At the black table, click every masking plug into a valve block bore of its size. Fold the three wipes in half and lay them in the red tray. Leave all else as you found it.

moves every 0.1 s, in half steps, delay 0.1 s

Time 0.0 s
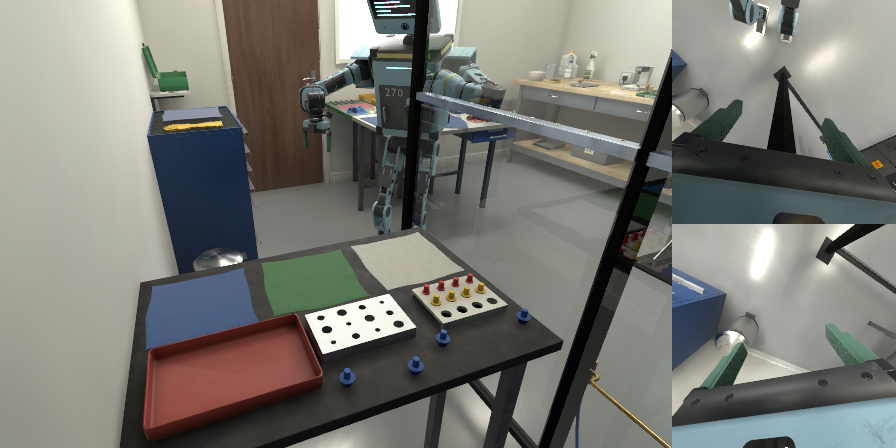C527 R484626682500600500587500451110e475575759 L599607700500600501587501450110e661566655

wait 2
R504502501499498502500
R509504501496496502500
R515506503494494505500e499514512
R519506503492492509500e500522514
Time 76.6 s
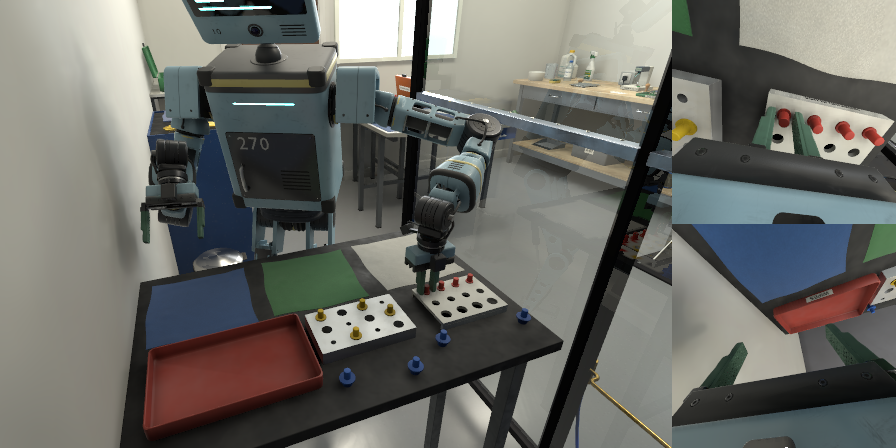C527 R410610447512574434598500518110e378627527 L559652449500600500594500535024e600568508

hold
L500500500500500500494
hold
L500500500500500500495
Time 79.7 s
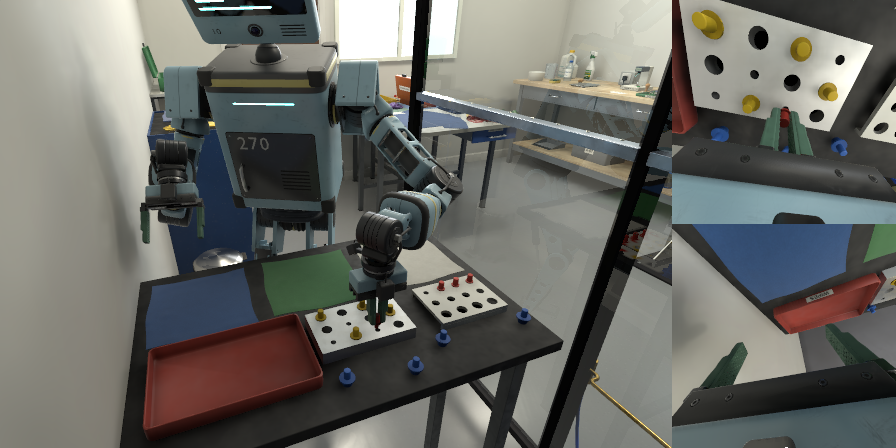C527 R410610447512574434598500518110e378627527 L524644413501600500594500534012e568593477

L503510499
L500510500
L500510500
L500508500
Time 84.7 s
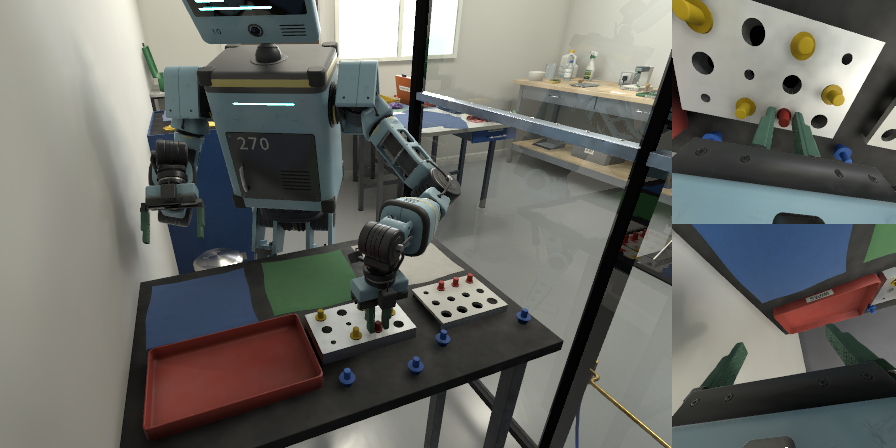C527 R410610447512574434598500518110e378627528 L525649413500600500594500535024e567595478

L505460503
L515456513
L530466527
L545480540
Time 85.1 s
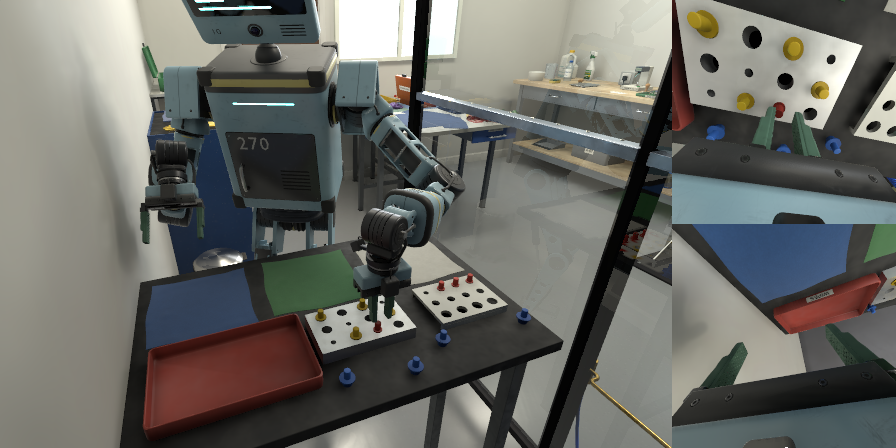C527 R410610447512574434598500518110e378627528 L527642415500600500594500535024e570593478

L557494548500500500500
L562500552
L564500555
L566500559500500500500
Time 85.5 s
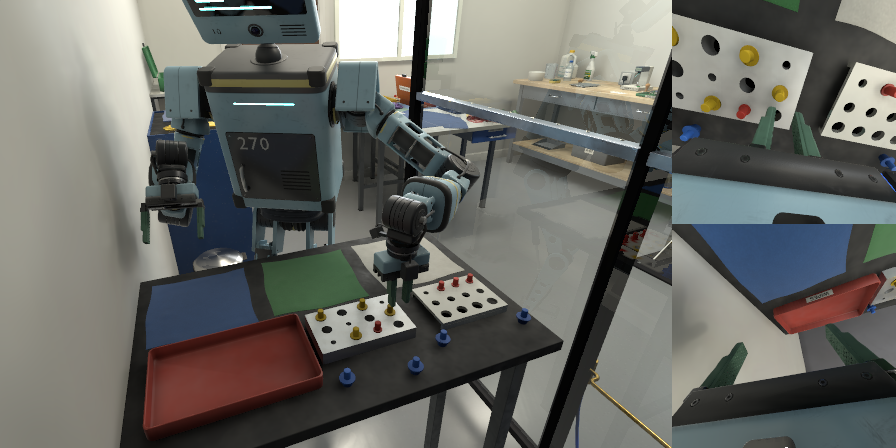C527 R410610447512574434598500518110e378627528 L539641426500600500594500535024e582589488

L567500558
L566500557
L564500555500500500500
L562500554
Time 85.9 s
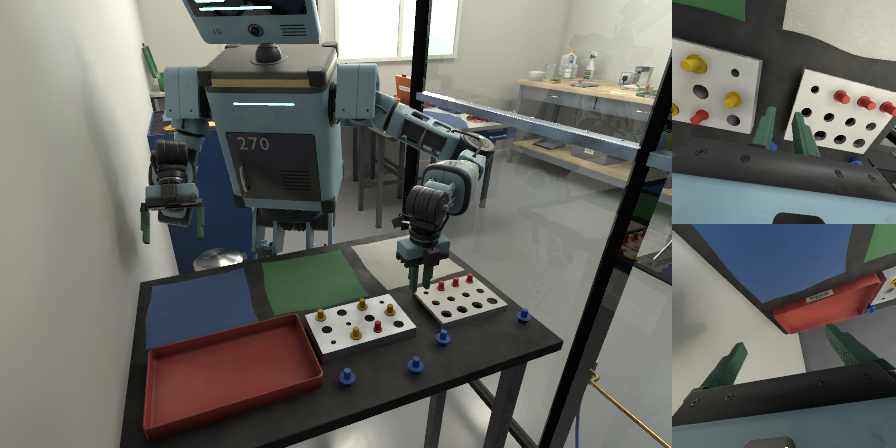C527 R410610447512574434598500518110e378627528 L553641439500600500594500535024e595578501

L559500552
L553504546
L546510539
L533520530
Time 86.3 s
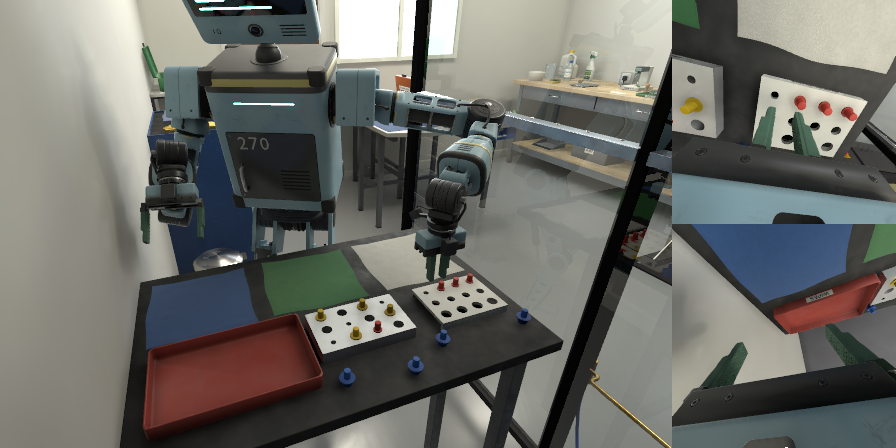C527 R410610447512574434598500518110e378627528 L566641450500600500594500535024e603558510

L521530519
L510532510
L503530502
L500524500
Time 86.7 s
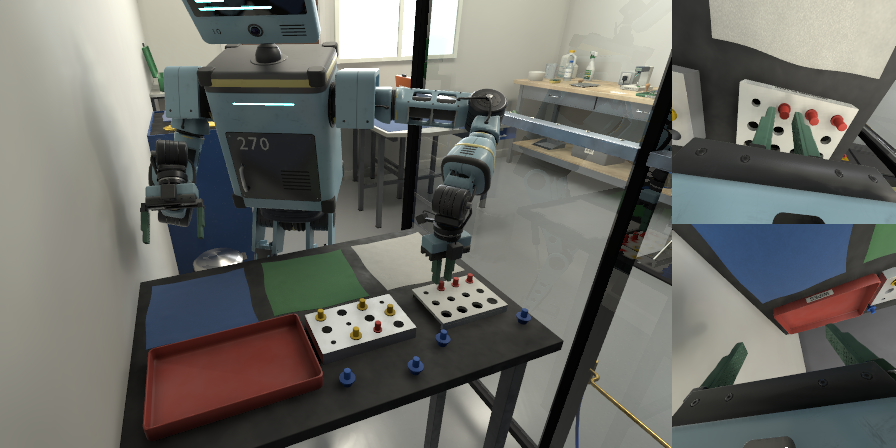C527 R410610447512574434598500518110e378627528 L570647453499600500594501535024e603553511

L500520500
L500514500
L500512500
hold
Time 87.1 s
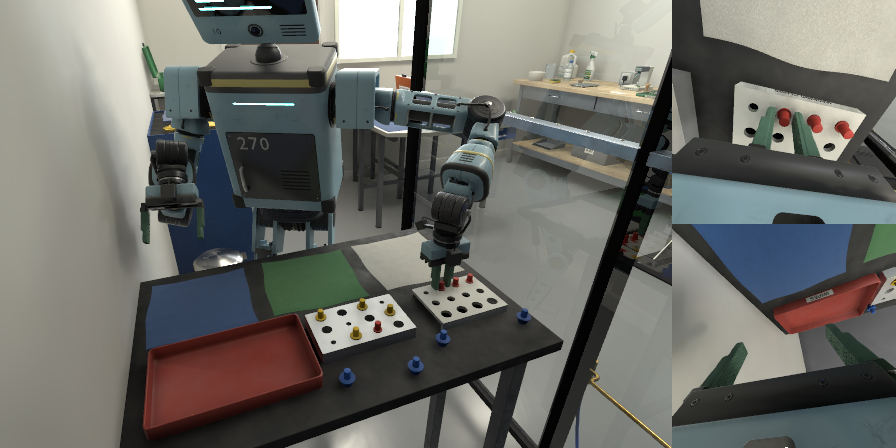C527 R410610447512574434598500518110e378627528 L569651453499600500594501535024e603557511

hold
L500500500498500499494
hold
L500500500500500500494
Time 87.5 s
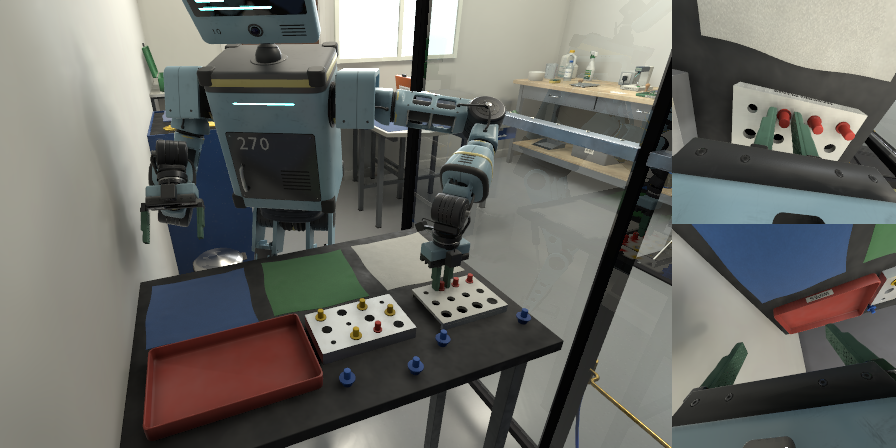C527 R410610447512574434598500518110e378627528 L569652453500600499594500535018e603557511

L500500500500500500494
L500500500500500500494
L500500500
L500500500500500500496
L500500500500500500496
L500500500500500500504
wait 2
L500482500
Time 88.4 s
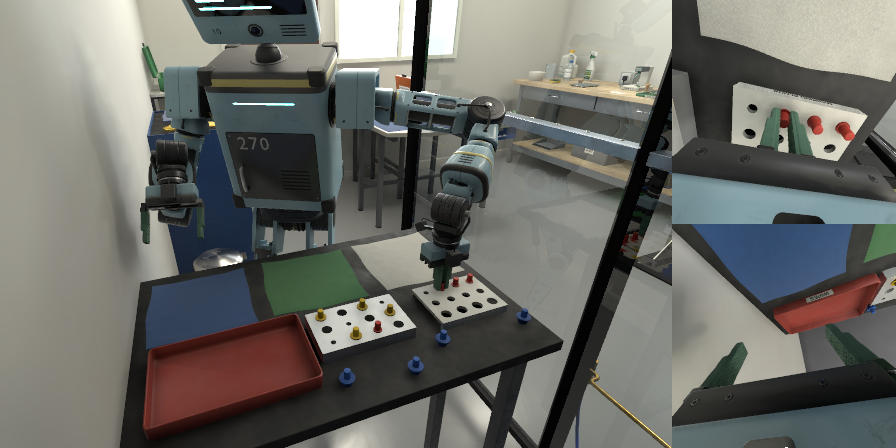C527 R410610447512574434598500518110e378627528 L569652453500600499594500535012e603557511

L498464499503502499500
L497452498
L493452496
L477460484
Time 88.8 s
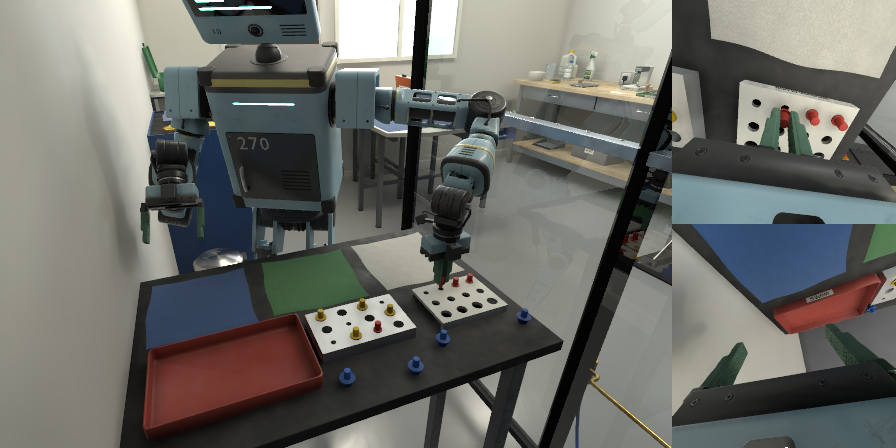C527 R410610447512574434598500518110e378627528 L569645453500600501594500534012e603553511

L459474472
L447488464
L440496457e476596472
L435500453e465594459
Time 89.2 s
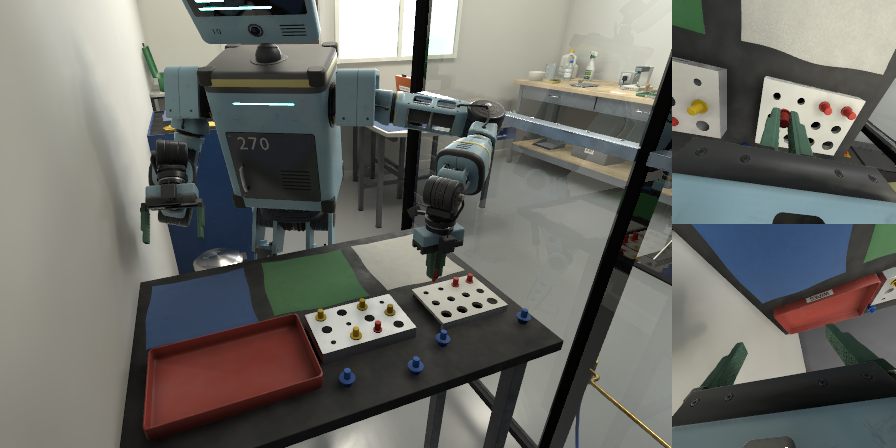C527 R410610447512574434598500518110e378627528 L562639448500600501594500534012e602562509

L430500453
L429502455
L430498450
L428500449
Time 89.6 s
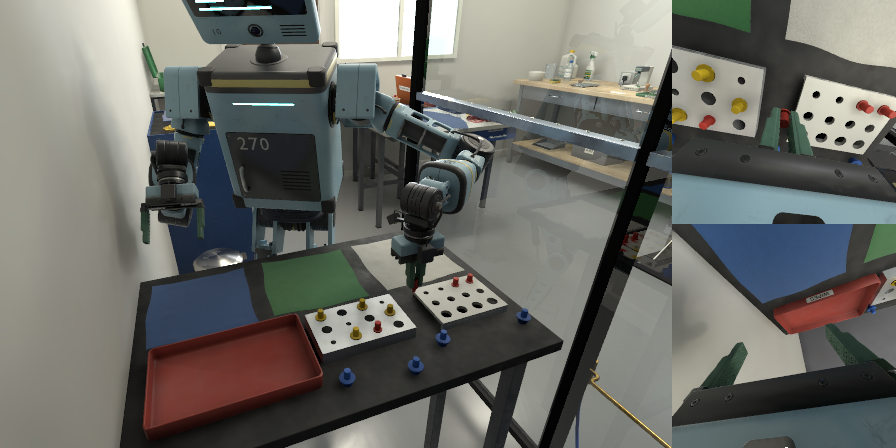C527 R410610447512574434598500518110e378627528 L547639437500600501594500534012e593581499

L426502450
L427502451
L429500452
L429500452
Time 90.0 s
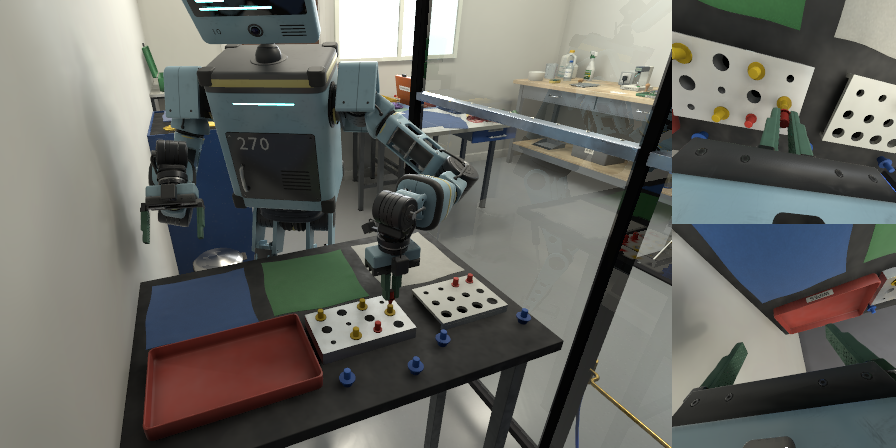C527 R410610447512574434598500518110e378627528 L531639426501600501594499534012e579591486

L430500453
L432502454
L435502456
L440502460501500503500
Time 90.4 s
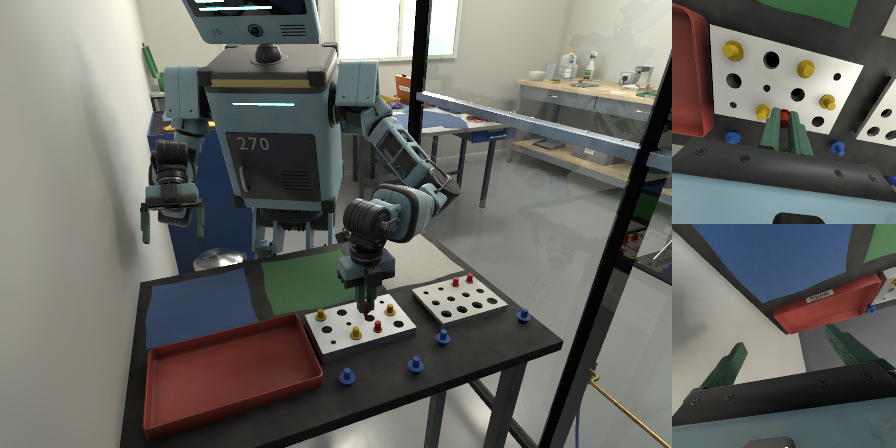C527 R410610447512574434598500518110e378627528 L516639416501600500594499534012e564595475

L445500463
L450506466
L457512471
L470522480
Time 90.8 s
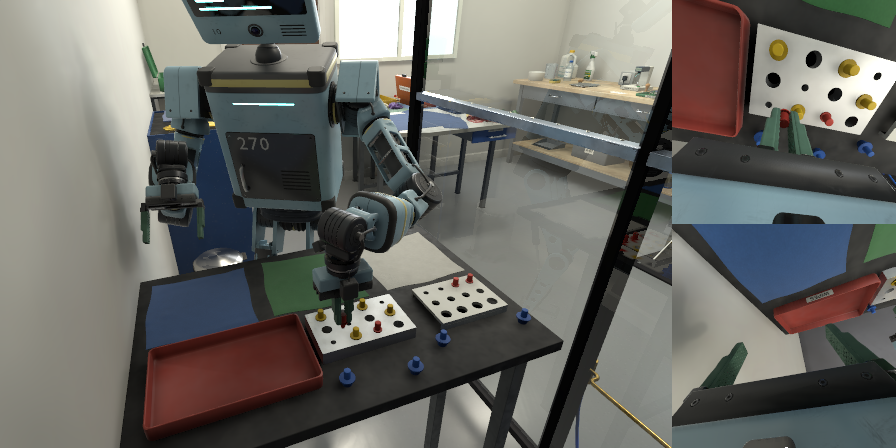C527 R410610447512574434598500518110e378627528 L504640407500600501594500534012e552595467

L485530490
L495522497
hold
hold
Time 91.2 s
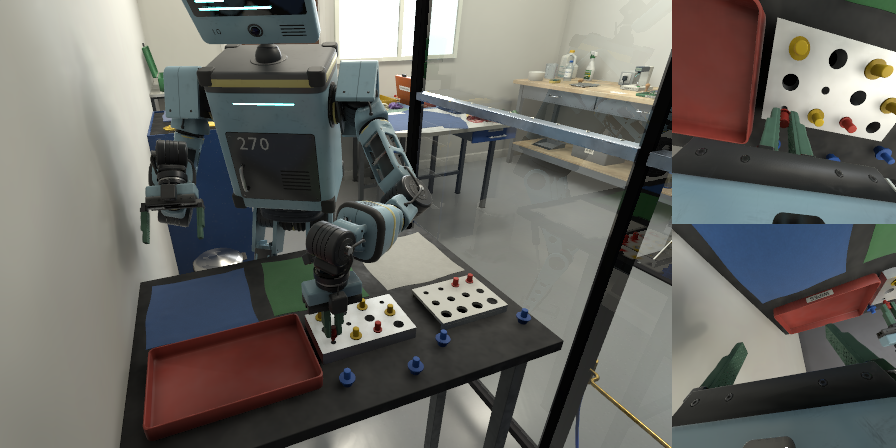C527 R410610447512574434598500518110e378627528 L500645404500600501594500534012e546596466

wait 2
L501502498500498500500
L501504498498498499500
L500506500
L502508501
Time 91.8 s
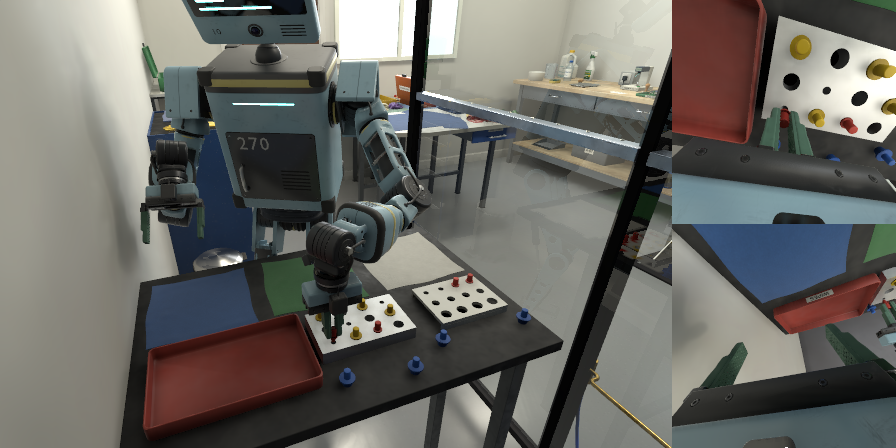C527 R410610447512574434598500518110e378627528 L500645404500600500594500535012e546596466

L502510501
L500510500
L500508500
L500508500
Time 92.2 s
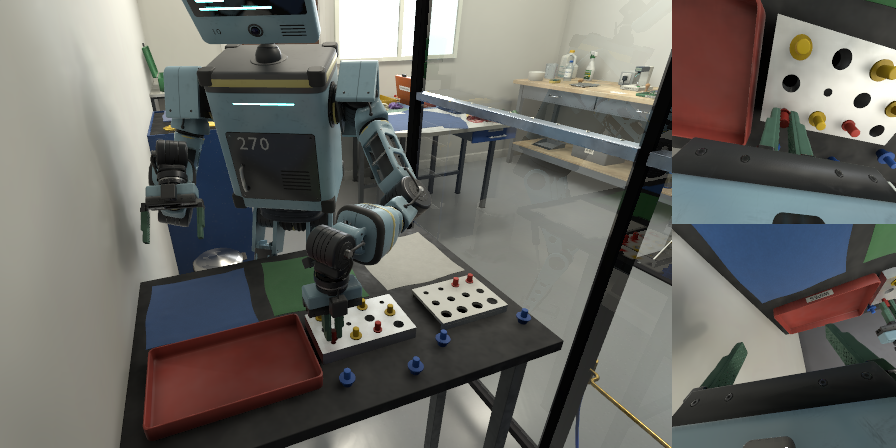C527 R410610447512574434598500518110e378627528 L500647404500600500594500535012e546596466

L500510500
L500512500
L500514500
L500516500
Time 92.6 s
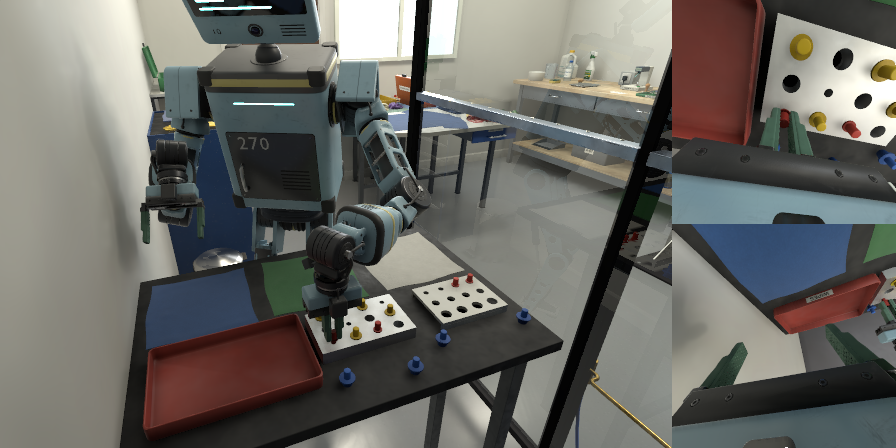C527 R410610447512574434598500518110e378627528 L500647404500600500594500535012e546596466

L500516500
L500516500
L500518500
L500520500
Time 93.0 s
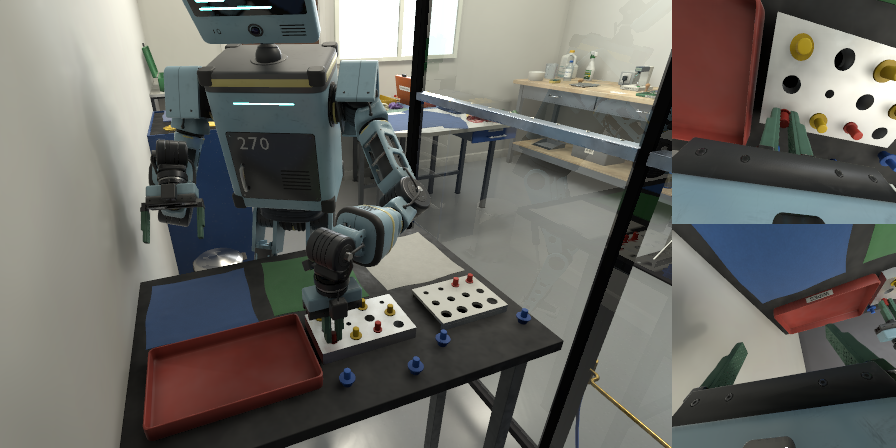C527 R410610447512574434598500518110e378627528 L500648404500600499594500535012e546597467

L500522500
L500526500
L500528500
L500530500
L500532500
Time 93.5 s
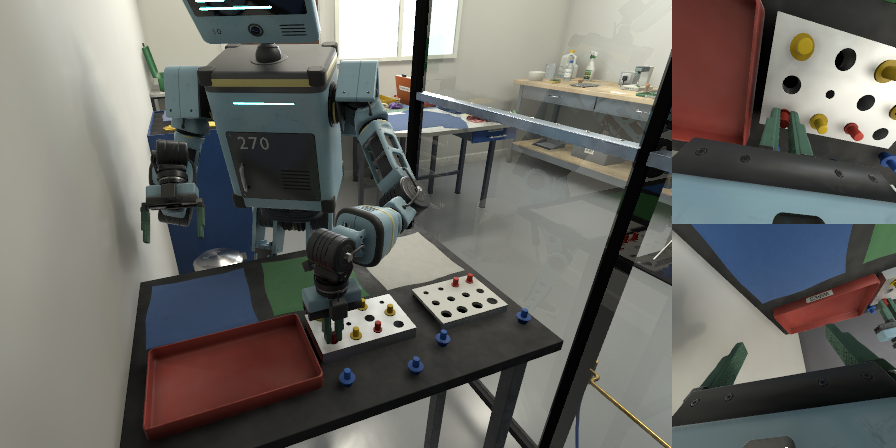C527 R410610447512574434598500518110e378627528 L500649404500600499594500535012e546597467

L500528500
L501532498
L501534498
R501502496 L501504496
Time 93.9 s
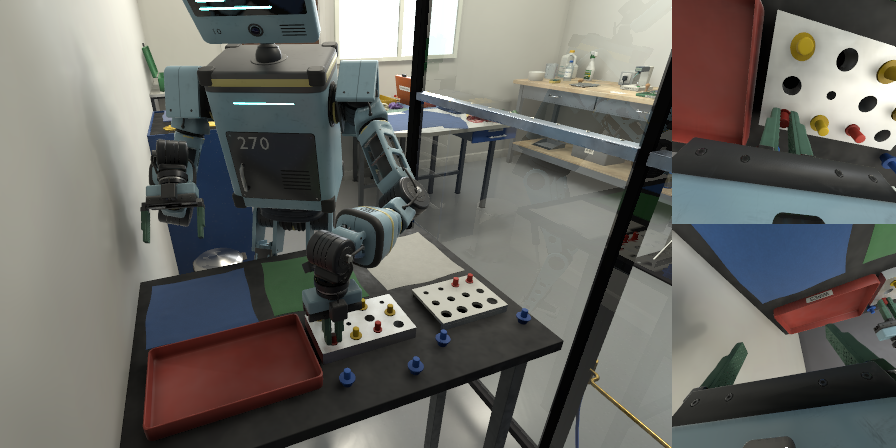C527 R410610448512574434598500518110e378627528 L500649404500600499594500535012e545597467

L501504498
R501498496
L499504497
hold
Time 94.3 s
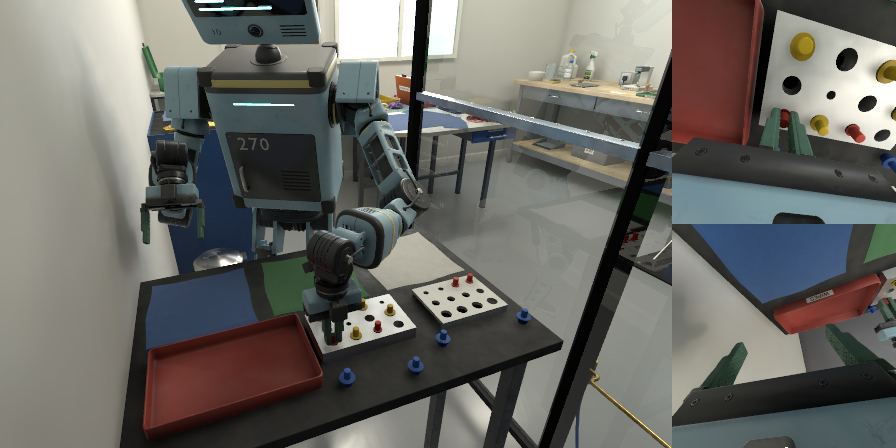C527 R410610447512574434598500518110e378627528 L500649404500600500594500535012e546597467

hold
L500500500
L500496500
hold
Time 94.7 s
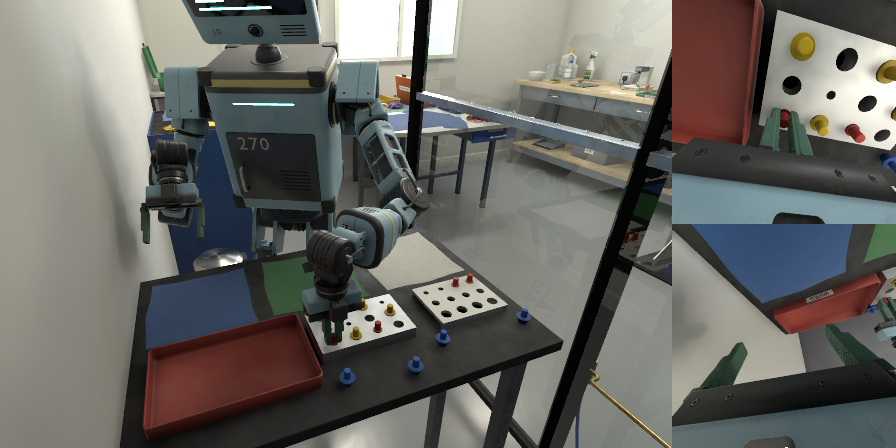C527 R410610447512574434598500518110e378627528 L500649404500600500594500535012e546597467

hold
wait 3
L500500500
hold
hold
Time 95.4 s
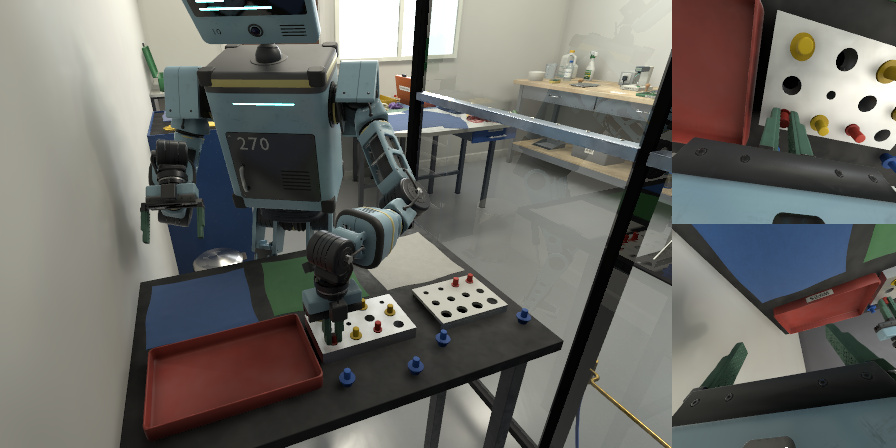C527 R410610447512574434598500518110e378627528 L500649404500600500594500535012e546597467

hold
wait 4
L500500500500500500512
hold
hold
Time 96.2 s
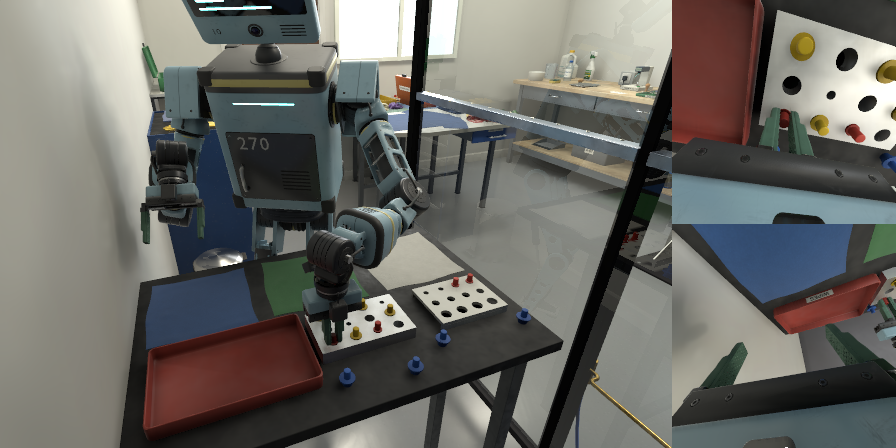C527 R410610447512574434598500518110e378627528 L500649404500600500594500535021e546597467

hold
hold
hold
L500480500
L503462502
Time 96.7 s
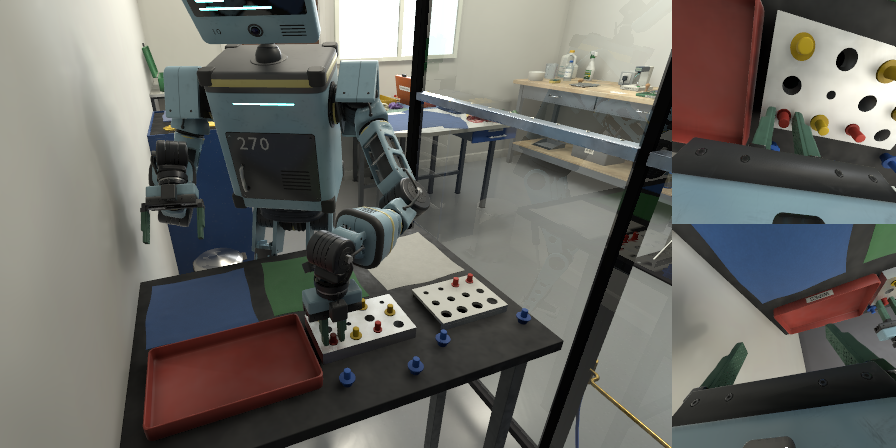C527 R410610447512574434598500518110e378627528 L500649405500600500594500535024e546597467

L516456508
L531466519
L546482529
L556494535
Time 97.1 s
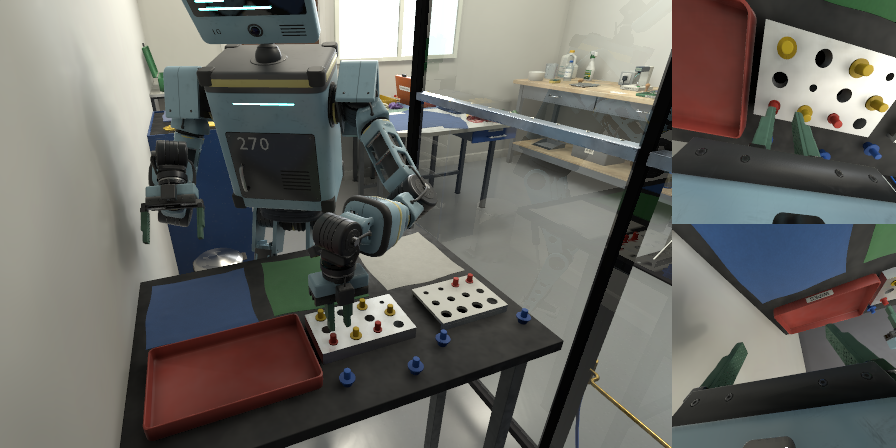C527 R410610447512574434598500518110e378627528 L505641407500600500594500535024e550596468

L564500541
L567498543
L571500545
L572500547
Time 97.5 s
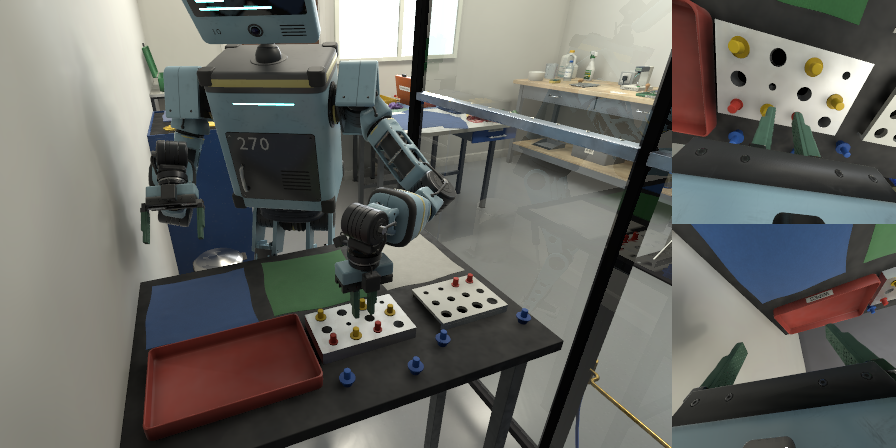C527 R410610447512574434598500518110e378627528 L519640416500600500594500535024e564596476

L576500549
L577500550
L577500550e571464555
L577500550e570454557
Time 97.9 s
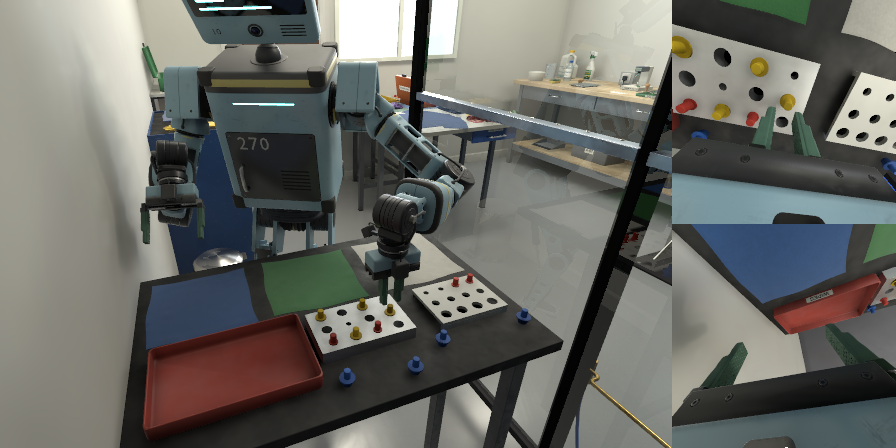C527 R410610447512574434598500518110e378627528 L535640427500600500594500535024e579593487

L577498550
L577498550
L576500549
L574500548
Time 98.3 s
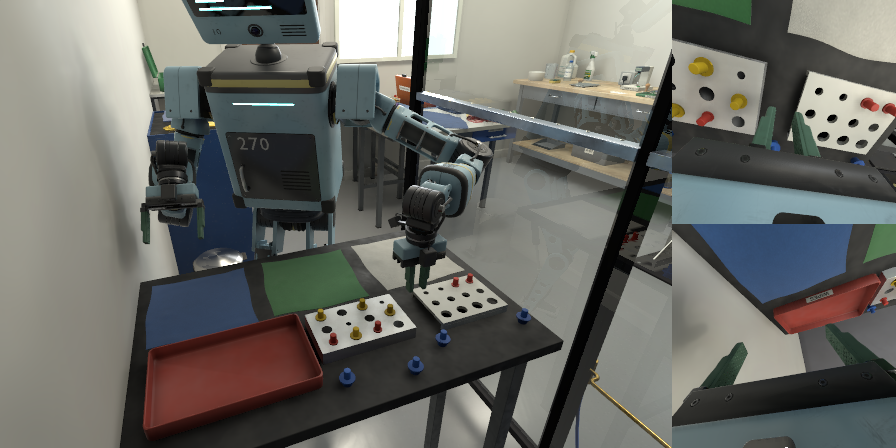C527 R410610447512574434598500518110e378627528 L552640438500600500594500535024e593582500

L571500545
L567500543
L564500541
L559500538
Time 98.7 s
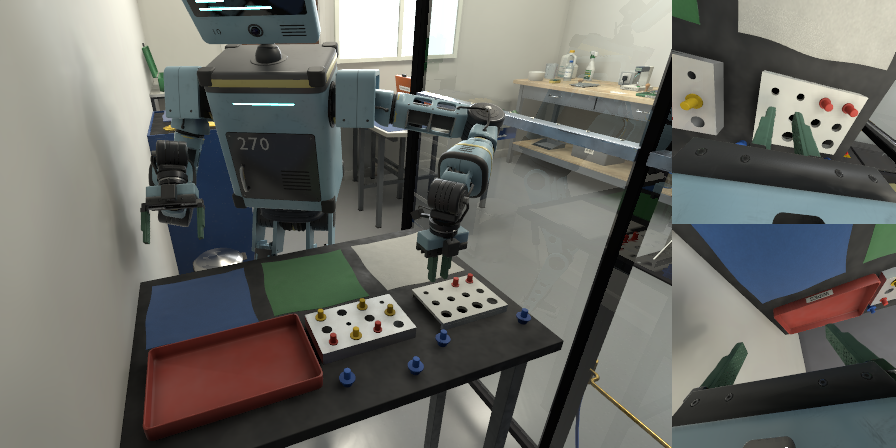C527 R410610447512574434598500518110e378627528 L567640448500600500594500535024e602561510

L554504534
L547508530
L536520522
L523528513
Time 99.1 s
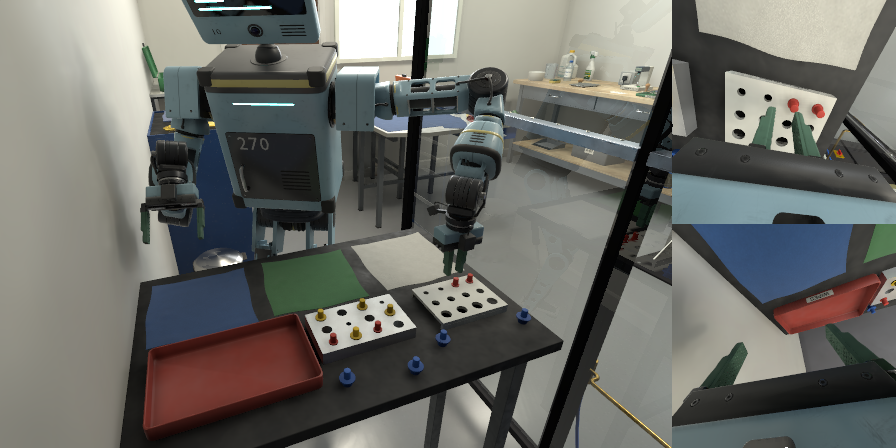C527 R410610447512574434598500518110e378627528 L578642455500600500594500535024e603540511

L510532507
L505530503499500497500
L500524500
L498518499
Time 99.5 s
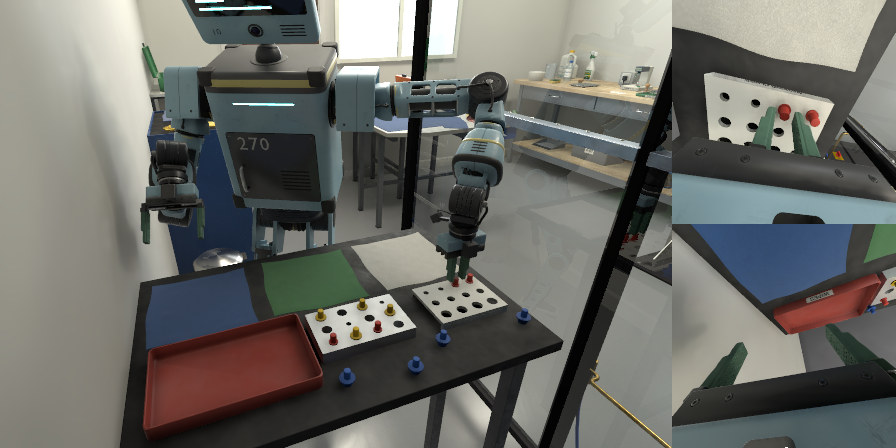C527 R410610447512574434598500518110e378627528 L580648457500600500594500535024e603542511

L500514500
L502510501
L500506500
hold
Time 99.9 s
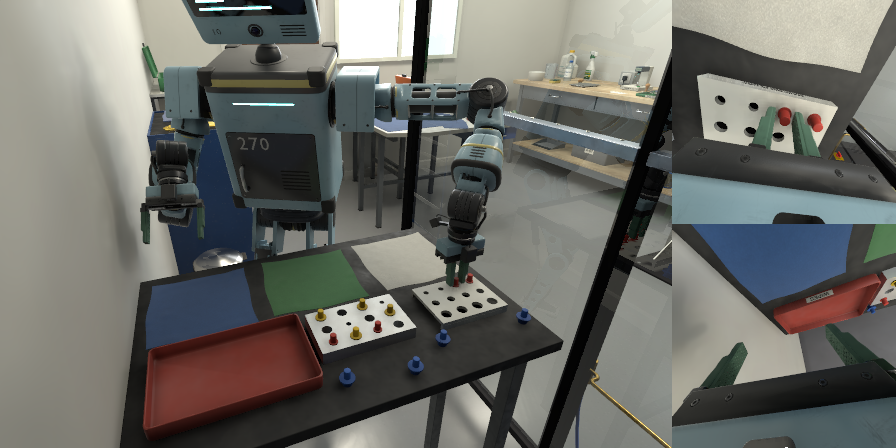C527 R410610447512574434598500518110e378627528 L580651457501600500594499535024e603546511

hold
L500500500500500500494
hold
L500500500500500500494
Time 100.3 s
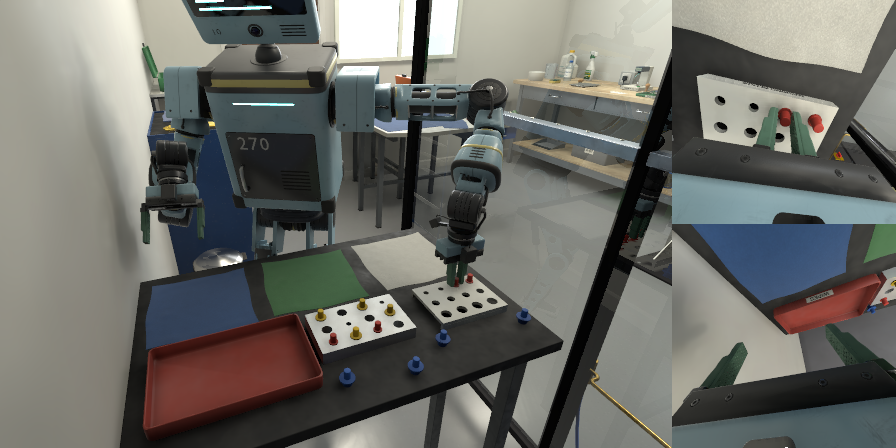C527 R410610447512574434598500518110e378627528 L580651457501600500594499535018e603546511

hold
L500500500500500500496
hold
L500500500500500500496
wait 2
L500482500499502502500
L498464499
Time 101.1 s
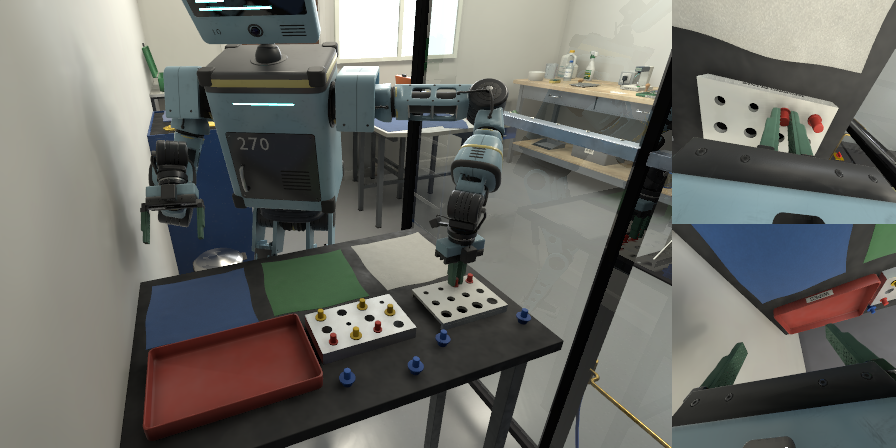C527 R410610447512574434598500518110e378627528 L580651457501600500594499535012e603546511

L495450497
L487448494502500501500
L470460484
L449480475
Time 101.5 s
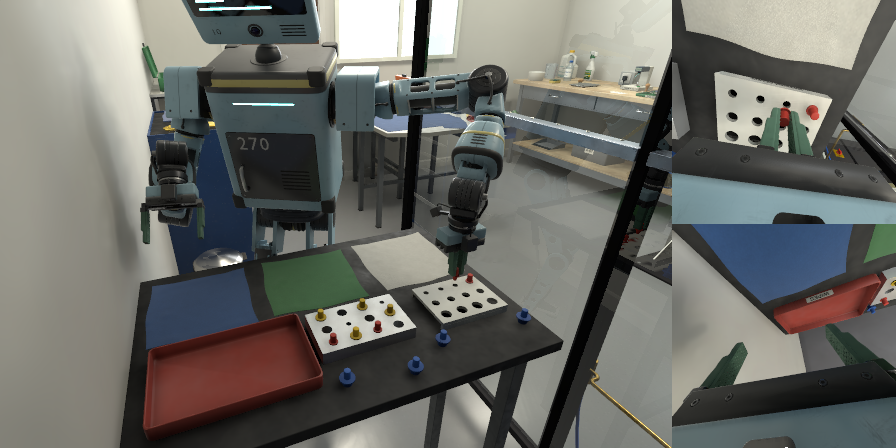C527 R410610447512574434598500518110e378627528 L579642456500600500594500534012e602537511

L436494466
L431498463
L428500461e485644490
L425500461e468636476
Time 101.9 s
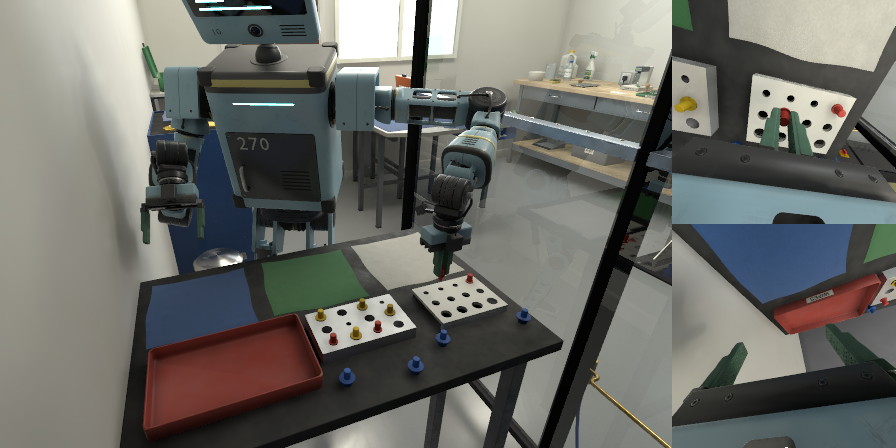C527 R410610447512574434598500518110e378627528 L566639449499600501594500534012e603555511

L420500458e455618460
L420500458
L418502457
L420500458
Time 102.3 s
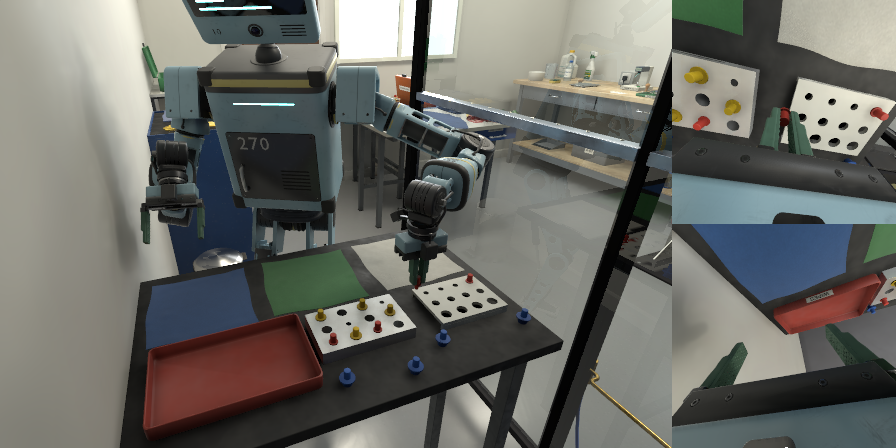C527 R410610447512574434598500518110e378627528 L549639440500600500594500534012e594581503

L419500459
L422500459
L425502461
L428502463
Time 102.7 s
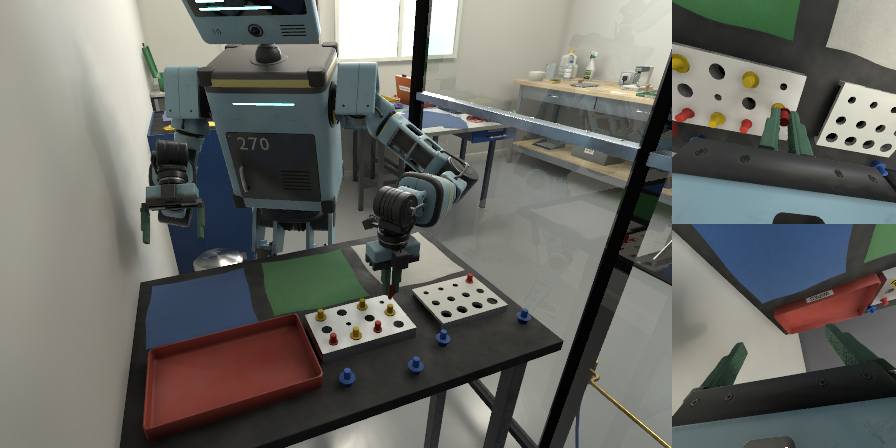C527 R410610447512574434598500518110e378627528 L532639431500600500594500534012e580593490

L431502466
L436502466
L444504469
L450510474
